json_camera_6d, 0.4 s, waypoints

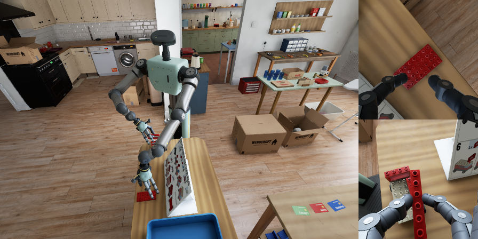R -212 122 1310, 66 64 40, -5 57 -82, 9, tips 0 -15 144, 23 89 140, 0 11 146, -23 89 140. L -227 423 1026, -13 89 43, -79 -36 50, 29, tips 0 24 144, 23 -103 129, 0 -23 146, -23 -103 129. Base. Camera 1883, -3 -79 -61
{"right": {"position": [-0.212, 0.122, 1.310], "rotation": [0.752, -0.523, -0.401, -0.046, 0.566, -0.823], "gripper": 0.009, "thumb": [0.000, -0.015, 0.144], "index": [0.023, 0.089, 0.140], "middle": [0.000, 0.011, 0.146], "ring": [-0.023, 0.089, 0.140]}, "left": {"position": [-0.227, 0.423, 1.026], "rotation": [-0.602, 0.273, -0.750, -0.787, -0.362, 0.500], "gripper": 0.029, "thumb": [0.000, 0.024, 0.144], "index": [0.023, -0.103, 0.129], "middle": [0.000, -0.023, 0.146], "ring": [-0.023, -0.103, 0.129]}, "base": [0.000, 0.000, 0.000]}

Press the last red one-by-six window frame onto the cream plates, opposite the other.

{"right": {"position": [-0.195, 0.128, 1.383], "rotation": [0.739, -0.611, -0.284, 0.151, 0.561, -0.814], "gripper": 0.000, "thumb": [0.000, 0.009, 0.131], "index": [0.023, 0.088, 0.140], "middle": [0.000, -0.024, 0.123], "ring": [-0.023, 0.088, 0.140]}, "left": {"position": [-0.227, 0.424, 1.026], "rotation": [-0.602, 0.273, -0.750, -0.787, -0.362, 0.500], "gripper": 0.029, "thumb": [0.000, 0.024, 0.144], "index": [0.023, -0.103, 0.129], "middle": [0.000, -0.023, 0.146], "ring": [-0.023, -0.103, 0.129]}, "base": [0.000, 0.000, 0.000]}
